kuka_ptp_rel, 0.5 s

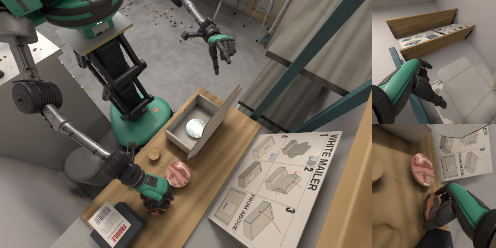R joints 48 30 -36 56 45 -45 -41, 678 -315 53, 28 -35 -90, 77 64 -1, 63, tips 15 -8 124, 15 96 126, 6 45 63, -10 42 56, -22 41 51. L joints 16 46 -24 109 -3 4 52, 566 142 262, 75 -50 -44, -37 24 -90, 72, tips 15 12 123, 15 -105 124, 6 -44 74, -10 -40 66, -21 -39 60. Torso joints 360. Base. Camera 752 -286 715, -26 34 -90, 75 66 4

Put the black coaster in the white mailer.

R: PTP_REL {A1 -2.13, A2 4.81, A3 1.10, A4 10.27, A5 13.63, A6 -6.20, A7 -15.61}
R: GRIP(48.1)
L: PTP_REL {A1 0.04, A2 -0.01, A3 -0.03, A4 -0.08, A5 0.01, A6 0.04, A7 0.01}
L: GRIP(71.7)
